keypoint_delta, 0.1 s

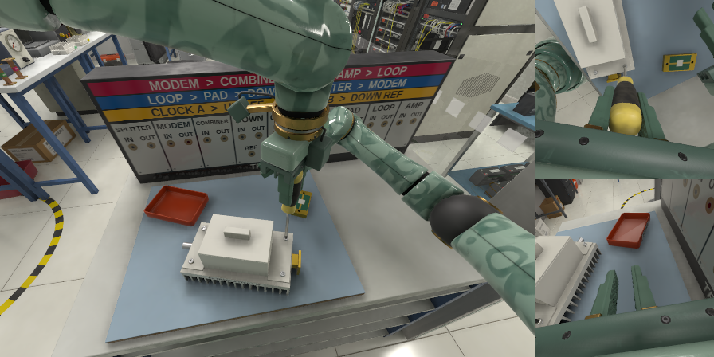R -7 364 410, -87 46 -19, -22 0 98, 20. L 40 271 250, 0 100 0, 56 0 83, 29. Base. Head -7 44. Camera 492, 0 70 72, 100 0 0

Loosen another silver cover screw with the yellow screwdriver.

R500500500 L501502501476501478522501520 B500500500
